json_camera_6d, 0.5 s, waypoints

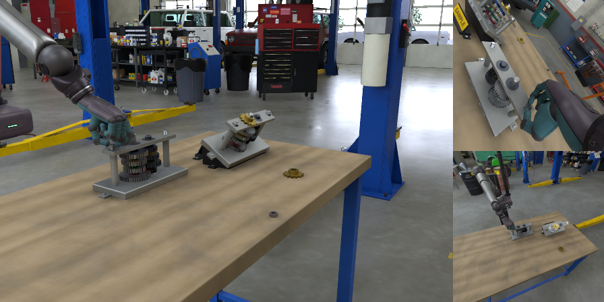R -277 -6 1072, -1 96 26, 100 2 -5, 5, tips 18 32 106, 18 62 108, 6 44 67, -9 40 60, -21 40 54. Base. Camera 1256, 0 -96 -27
{"arm": {"position": [-0.277, -0.006, 1.072], "rotation": [0.058, -0.261, 0.963, 0.998, 0.024, -0.054], "gripper": 0.005, "thumb": [0.018, 0.032, 0.106], "index": [0.018, 0.062, 0.108], "middle": [0.006, 0.044, 0.067], "ring": [-0.009, 0.040, 0.060], "little": [-0.021, 0.040, 0.054]}, "base": [0.000, 0.000, 0.000]}

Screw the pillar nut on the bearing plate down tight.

{"arm": {"position": [-0.279, -0.005, 1.074], "rotation": [0.735, -0.177, 0.654, 0.678, 0.197, -0.708], "gripper": 0.000, "thumb": [0.019, 0.041, 0.102], "index": [0.020, 0.052, 0.103], "middle": [0.006, 0.045, 0.063], "ring": [-0.010, 0.041, 0.058], "little": [-0.021, 0.041, 0.052]}, "base": [0.000, 0.000, 0.000]}
